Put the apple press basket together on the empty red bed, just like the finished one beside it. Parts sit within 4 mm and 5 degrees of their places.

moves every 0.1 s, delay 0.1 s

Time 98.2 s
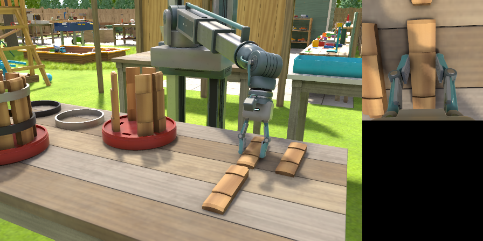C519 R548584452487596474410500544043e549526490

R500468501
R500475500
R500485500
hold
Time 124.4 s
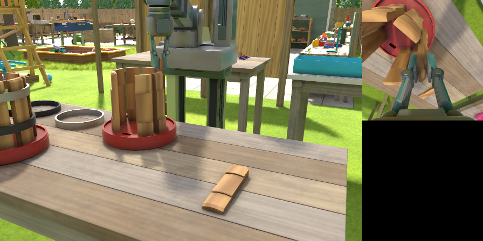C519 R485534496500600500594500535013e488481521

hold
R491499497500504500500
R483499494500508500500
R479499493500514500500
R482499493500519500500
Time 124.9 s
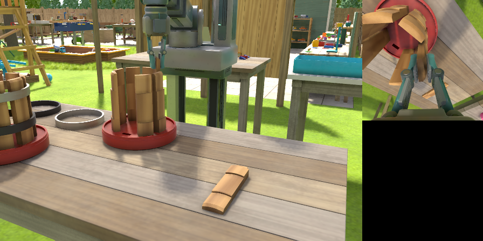C519 R481534495500600500596500527013e485481519

R486499495500522500500
R489499495500523500500
R490500496500523500500
R491500496500524500500
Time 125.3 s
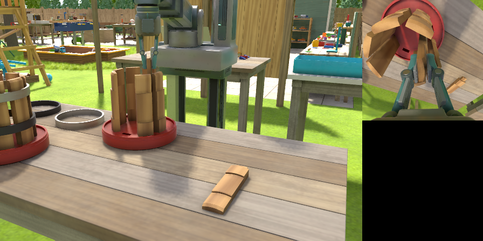C519 R476534493500600500600500501013e481481517

R492500497500524500500
R493499497500524500500
R494499497500523500500
R494500497500523500500
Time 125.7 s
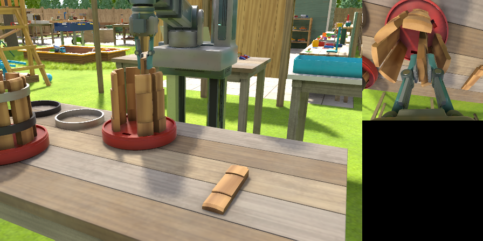C519 R474534492500600500596500472013e478481516

R494500497500523500500
R494500497500524500500
R495500497500524500500
R495500497500524500500
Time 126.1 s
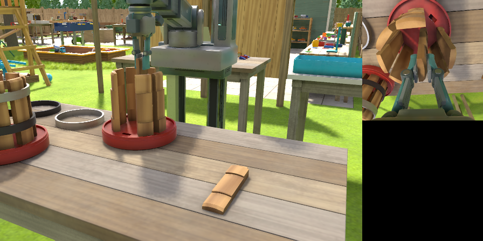C519 R472534491500600500584500447013e477481515

R495500496500523500500
R495500496500523500500
R496500496500524500500
R496500497500524500500
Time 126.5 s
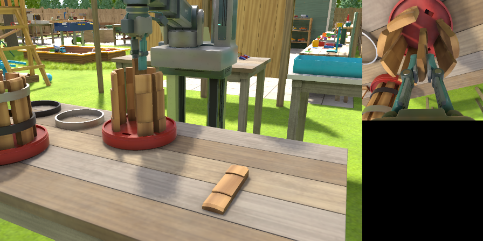C519 R470534490500600500566500425013e475481514

R496500497500524500500
R496500496500523500500
R496500496500523500500
R496500495500523500500
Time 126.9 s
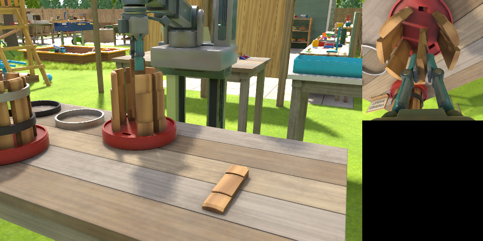C519 R469534488500600500543500410013e474481512

R496501495500524500500
R496501495500524500500
R496501495500524500500
R496500495500523500500
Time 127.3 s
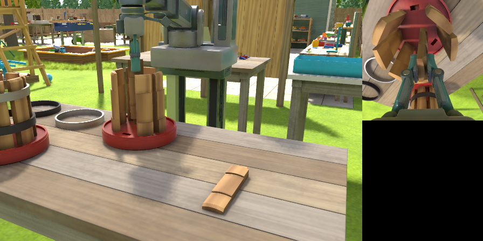C519 R467534487500600500515500401013e473481511

R496501494500523500500
R496501493500523500500
R495501492500524500500
R495501491500524500500
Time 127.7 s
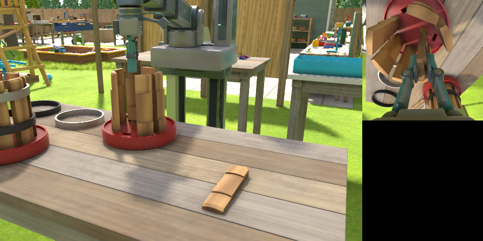C519 R466535484500600500487500401013e471482508

R494502490500523500500
R494502489500521500500
R492503486500517500500
R492503484500512501500
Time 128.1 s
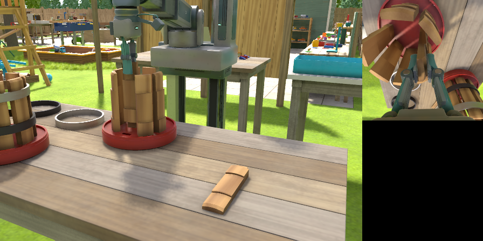C519 R464535481501600500462500407013e469482505

R491503483
R492502484500503500500
R495501489
hold
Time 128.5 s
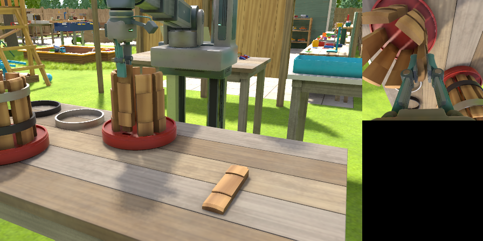C519 R461536475500600500457500410013e467483499

R500500499
hold
hold
R499502500
R499504500
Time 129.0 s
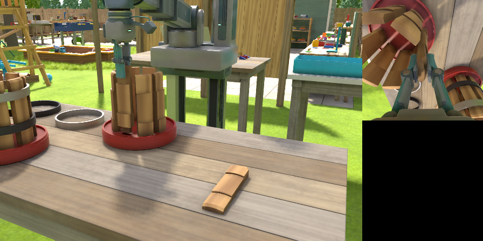C519 R461537475500600500457500410013e467483499

R499505500
R500506500
R500507501500500501500
R500507501
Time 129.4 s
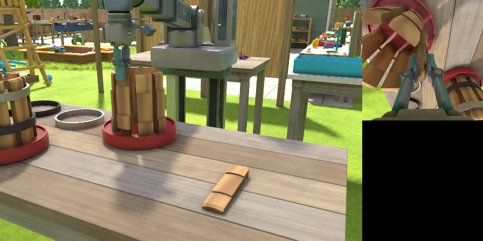C519 R461539475500600500457500410013e467485499

R500505500
R500503500
hold
hold
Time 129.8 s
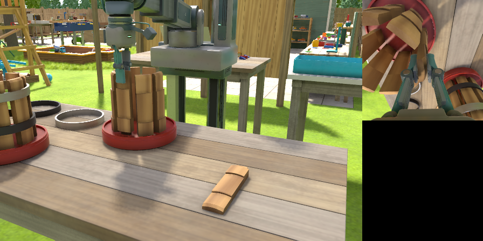C519 R461540475500600500457500410013e467486499

hold
R500503500
R500506500
R500508500
R500508500500500500516
R500506500
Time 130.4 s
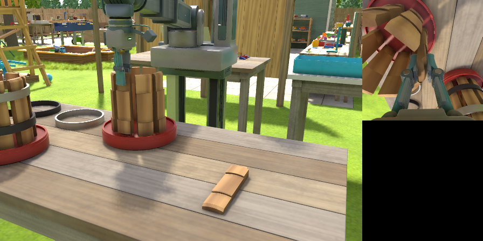C519 R461542475500600500457500410013e467488499

hold
hold
hold
hold
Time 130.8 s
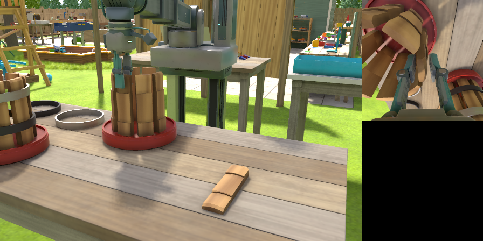C519 R461544475500600500457500410029e467489499

hold
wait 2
R500485500
R499470501500499500497
R494456504500496500500
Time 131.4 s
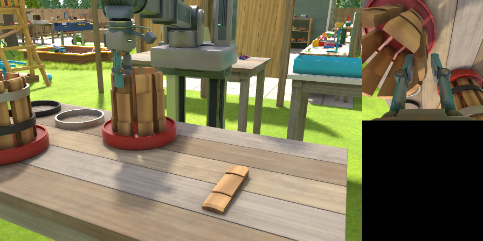C519 R461539475500600500457500410029e467486499

R486455510500491500500
R470469519500487500500
R457486529500484500500
R448503535500483500500
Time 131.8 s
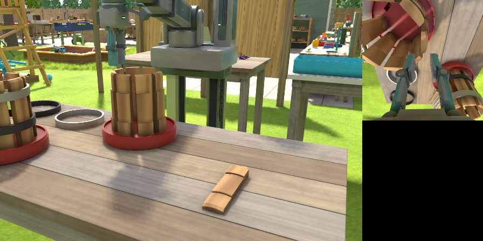C519 R452528481500600500469500405026e460475504

R447513537500483500500
R448520537500484500500
R449524537500485500500
R450527536500486500500
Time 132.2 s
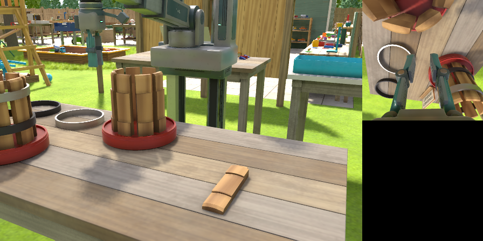C519 R434533493500600499488500401026e444480516

R450528536500486501500
R451530536500486501500
R451529536500486501500
R452530536501486500500
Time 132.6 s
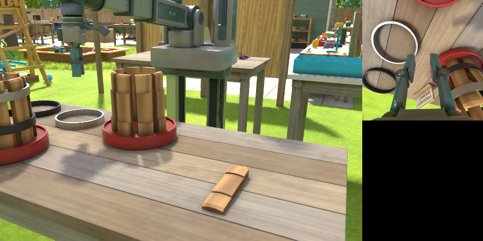C519 R417543506500600499505499400026e430489528

R452530536501486500500
R453531537501486500500
R453530537500486501500
R453530537500486501500
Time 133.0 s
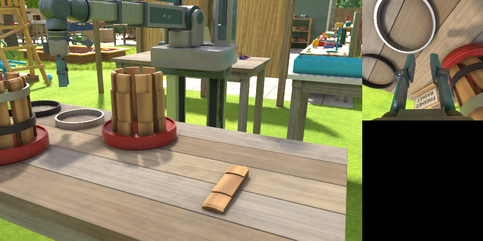C519 R401554518500600500522500402026e416498538

R453530537500486501500
R453532537500486500500
R454532536500485500500
R456533535500485500500
